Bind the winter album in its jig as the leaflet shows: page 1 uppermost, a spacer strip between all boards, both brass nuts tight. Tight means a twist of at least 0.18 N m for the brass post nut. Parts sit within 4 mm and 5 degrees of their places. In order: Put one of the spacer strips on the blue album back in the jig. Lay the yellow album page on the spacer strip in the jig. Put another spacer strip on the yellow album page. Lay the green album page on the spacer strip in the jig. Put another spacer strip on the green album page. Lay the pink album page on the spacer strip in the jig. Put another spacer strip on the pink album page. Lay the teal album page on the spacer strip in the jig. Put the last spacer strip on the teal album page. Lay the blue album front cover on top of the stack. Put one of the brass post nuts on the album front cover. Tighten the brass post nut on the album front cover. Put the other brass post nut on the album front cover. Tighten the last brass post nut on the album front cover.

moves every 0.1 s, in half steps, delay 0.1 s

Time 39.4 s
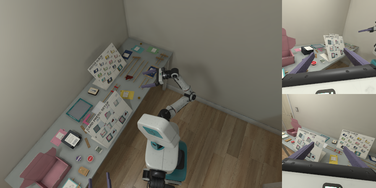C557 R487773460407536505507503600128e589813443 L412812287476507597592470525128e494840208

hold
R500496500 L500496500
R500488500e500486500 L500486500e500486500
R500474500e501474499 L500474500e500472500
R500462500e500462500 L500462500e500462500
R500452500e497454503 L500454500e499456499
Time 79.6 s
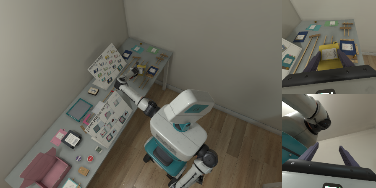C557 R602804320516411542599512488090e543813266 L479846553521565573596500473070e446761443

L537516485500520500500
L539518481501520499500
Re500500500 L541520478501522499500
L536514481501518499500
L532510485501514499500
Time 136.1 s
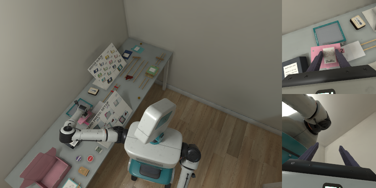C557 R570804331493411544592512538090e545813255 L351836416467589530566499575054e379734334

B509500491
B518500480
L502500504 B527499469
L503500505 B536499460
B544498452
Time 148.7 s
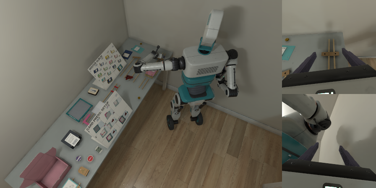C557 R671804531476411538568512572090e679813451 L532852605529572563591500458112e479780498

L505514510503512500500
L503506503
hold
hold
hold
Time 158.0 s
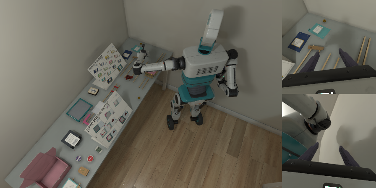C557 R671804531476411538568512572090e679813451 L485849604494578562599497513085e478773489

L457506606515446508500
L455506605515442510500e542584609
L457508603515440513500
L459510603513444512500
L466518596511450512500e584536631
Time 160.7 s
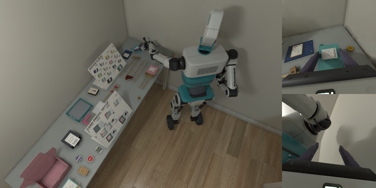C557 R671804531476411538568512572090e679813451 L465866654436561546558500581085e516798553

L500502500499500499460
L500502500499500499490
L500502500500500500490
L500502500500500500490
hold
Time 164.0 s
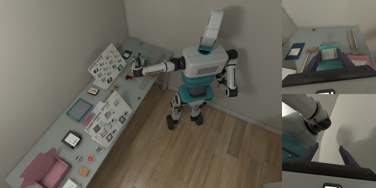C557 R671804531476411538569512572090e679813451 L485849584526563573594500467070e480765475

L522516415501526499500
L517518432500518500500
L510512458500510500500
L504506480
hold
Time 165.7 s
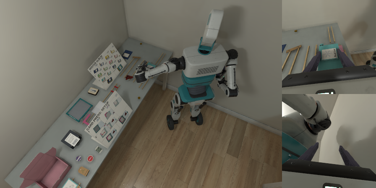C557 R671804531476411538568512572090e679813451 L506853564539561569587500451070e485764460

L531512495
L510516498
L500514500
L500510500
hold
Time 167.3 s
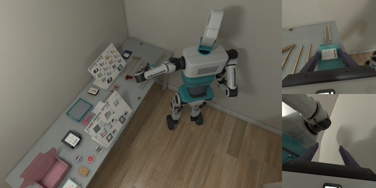C557 R671804531476411538568512572090e679813451 L511860563539561569587499451084e484767461

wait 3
L500492500
L499482501
L497460503
L491440510500498500509
L465450536500492500500
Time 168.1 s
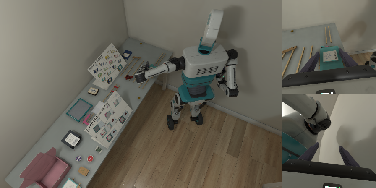C557 R671804531476411538568512572090e679813451 L510853564539561569587500451084e485764460

L443472564500488500519
L431490581500486500500
L428498581499484501509
L428500581499484501500
L427500582499484501500
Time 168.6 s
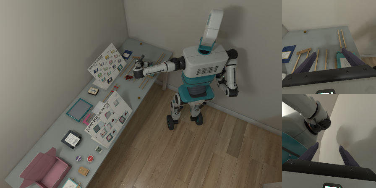C557 R671804531476411538568512572090e679813451 L494848582530562572592499462112e481763469

L426502581499484501500
L426502581499484501500
L427506579499484501500
L428512578497482503500
L436522569497484503500
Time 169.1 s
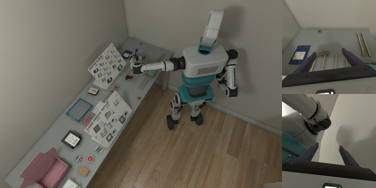C557 R671804531476411538568512572090e679813451 L474849604520563575597499475112e478770487

L448528556500488503500
L467526535500492503500
L483518517
hold
L497504500
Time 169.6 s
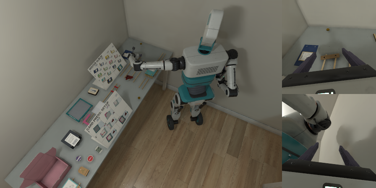C557 R671804531476411538568512572090e679813451 L464854614514564575598500482112e479777501

hold
L500500500
hold
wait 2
L501508501
L502520504
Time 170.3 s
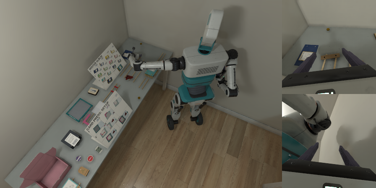C557 R671804531476411538568512572090e679813451 L464855614513564576598500483112e479777501

L503538508500498500500e504514522
L503548511
L502538510
L502526504
hold
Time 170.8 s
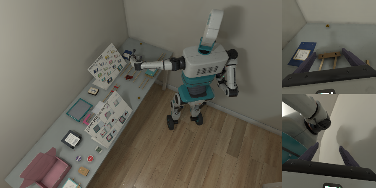C557 R671804531476411538568512572090e679813451 L465864617513564576599500483112e480781506

L501502501
hold
L500500500500500500460
L500500500501500499460
L500500500500500500460
hold
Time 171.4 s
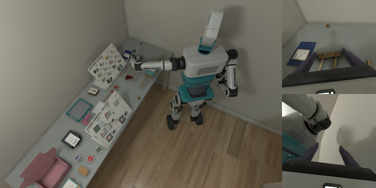C557 R671804531476411538568512572090e679813451 L465865617513564576599500483102e480782506

L500500500500500500460
L499502499500500500490
L500500500500500500490
L500500500500500500490
hold
hold
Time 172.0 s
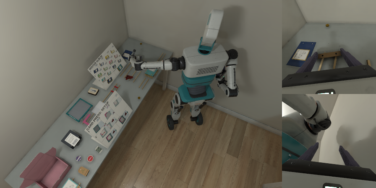C557 R671804531476411538568512572090e679813451 L465865617513564576599500483099e480782506

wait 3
L500492500
L500480500
L501458499
L504438496
L511432478499504499500
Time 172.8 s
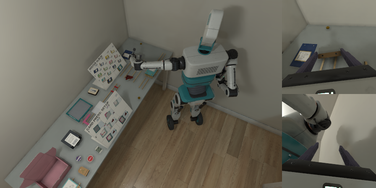C557 R671804531476411538568512572090e679813451 L465858617512564576599500484099e479779504

L524438457499508499500
L538462433500510500500
L549486418501514499500
L554498412501516499500
L556500410501516499500
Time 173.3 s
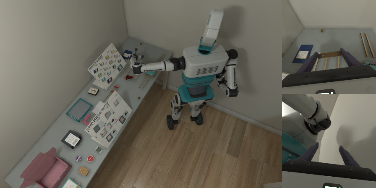C557 R671804531476411538568512572090e679813451 L474848600519564575597500476099e478770488

L555502407500516500500
L553502408500516500500e514482430
L553502408499516499500
L554502409501516499500
L555506407500516500500
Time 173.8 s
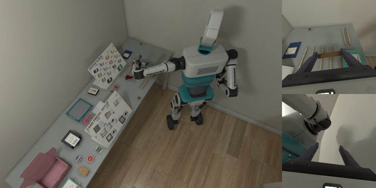C557 R671804531476411538568512572090e679813451 L489848575528564571593501463099e482763468

L551508412500516500500
L545518422499514499500
L537524437500512497500
L524520457500508500500
L511514478500504500500
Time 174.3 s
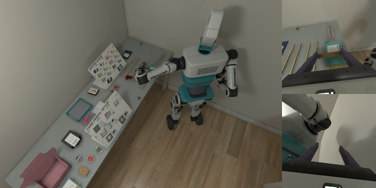C557 R671804531476411538568512572090e679813451 L501852555537563568588501452099e489761453

hold
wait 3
L500500500
hold
hold
L502502489
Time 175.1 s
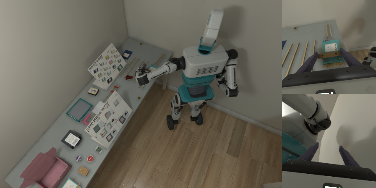C557 R671804531476411538568512572090e679813451 L502853553538564567587501451099e490761452

L504506477
L504512477503500500500
L503516484
L502518491
L501514499
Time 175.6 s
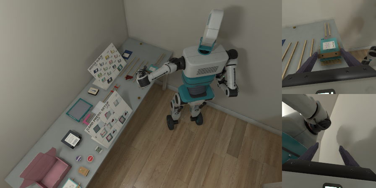C557 R671804531476411538568512572090e679813451 L503855549538563568587501451099e492763449

L500508500
hold
hold
hold
L500504500
L500510500
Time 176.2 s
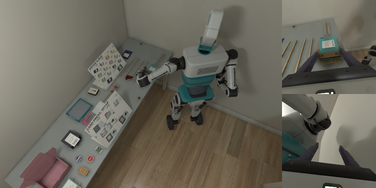C557 R671804531476411538568512572090e679813451 L503857549538563568587501451099e491764449

L500512500
L500510500500500500514
L500506500
hold
hold
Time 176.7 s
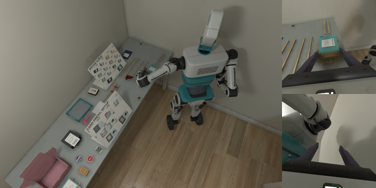C557 R671804531476411538568512572090e679813451 L503860549538563568587501451107e491765450

L500500500
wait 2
L500492500
L500478500500500500497
L501452501499500501500
L499432507496502502500
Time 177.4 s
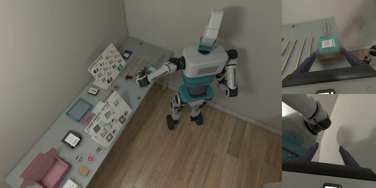C557 R671804531476411538568512572090e679813451 L503858549538563568587501451113e491764449

L496430526489512506464e493450520
L494438546481520512500e477458547
L496452553480522514500e470472561
L494464549482520511500
L495476533488514508500
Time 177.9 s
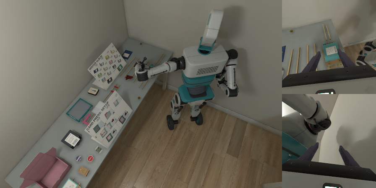C557 R671804531476411538568512572090e679813451 L502841557540574555580501440074e488752457

L495488517495506506500
L499494507
hold
hold
hold
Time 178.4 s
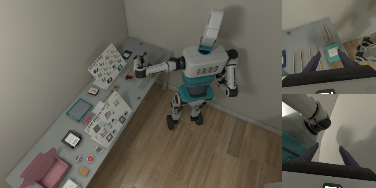C557 R671804531476411538568512572090e679813451 L501838561540579548576501435074e485752462

hold
B500500505
B500500516
B500500530
L499500499 B500500542
B500500552
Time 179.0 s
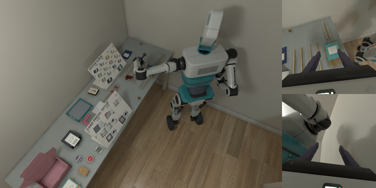C557 R669804533474411536565512575090e681813454 L498838556537578550579501439074e487752456

R499500501 L500500497 B500500560
L500500497 B500500567
B500500572
B500500575
B500500576
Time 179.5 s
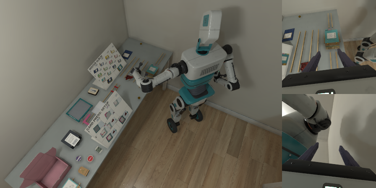C557 R657804544466411529546512588090e688813470 L486838526525578557591501459074e499752427

B500500575
B500500571
B500500564
B500500556
B500500547
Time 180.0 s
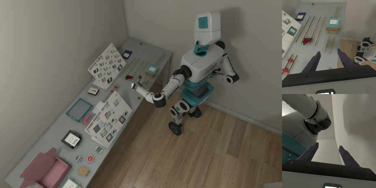C557 R641804553460410519520512597090e690813490 L482838489508578562599501485074e521752397

B500500537
L499500501 B500500525
B500500512
R503500500 L500502503 B505500502
B518500499
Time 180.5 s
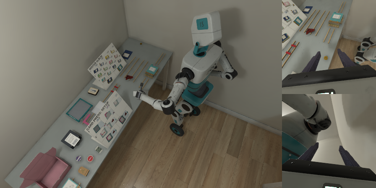C557 R633804556458411514508512599090e690813499 L483838473501578562600501497074e533752386

B533500499
B546500500
B553500500
B555500500
B552500500
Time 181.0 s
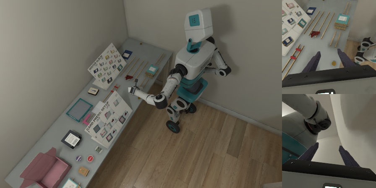C557 R618804570457411514508512599090e672813515 L466838488501578562600501497074e514752403

B543500501
B530500500
R503500497 B515500500
B503500496
B498500488
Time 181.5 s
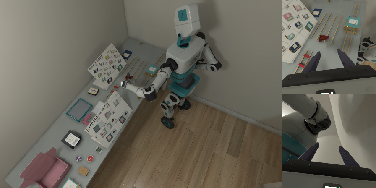C557 R604804582457411514508512599090e661813525 L453838500501579562600501497074e503752412

L500498500500500500500 B498500477
B500500466
B501500455
L500500503 B501500446
B500500439
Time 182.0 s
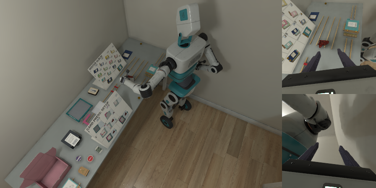C557 R612804580459411518518512598090e662813517 L453838513507578562599501487074e493752421

R501500499 B500500433
B500500427
B500500424
L501500501500502500500 B500500422
B500500422
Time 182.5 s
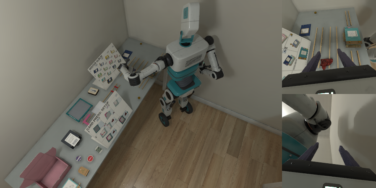C557 R627804571465411528543512590090e659813498 L456838548523579557592501462074e472752449

B500500424
B500500427
L499500499 B500500431
B500500437
B500500445
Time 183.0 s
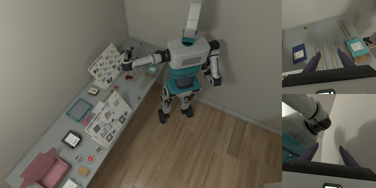C557 R641804558475411537566512574090e651813478 L471838584539579548577501436074e457752485

B500500454
B500500464
L499500499500498500500 B500500475
B500500486
R499500501 L497500497
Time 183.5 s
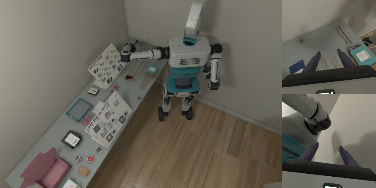C557 R647804548481411541578512562090e644813468 L483838602546579541566501425074e454752507

hold
hold
hold
L496502502499502501500
L490504505497508503500
